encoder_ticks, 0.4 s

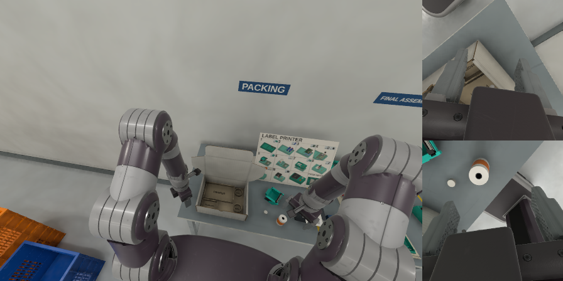R joints 22 22 27 120 3 12 18, 331 -297 157, 0 1 -100, -68 -73 -1, 94. L joints 2 15 32 125 -1 8 132, 315 199 161, 0 0 -100, 73 68 0, 61. Torso joints 788. Base. Camera 22 15 867, 69 13 -71, 19 -98 0
2301,2295,2352,3409,2079,2185,2255,94,2072,2215,2416,3468,2031,2139,3555,61,788,0,0,2048

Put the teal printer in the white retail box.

2447,2317,2333,3365,2051,2225,2485,94,2072,2215,2415,3468,2030,2139,3556,61,788,0,0,2048
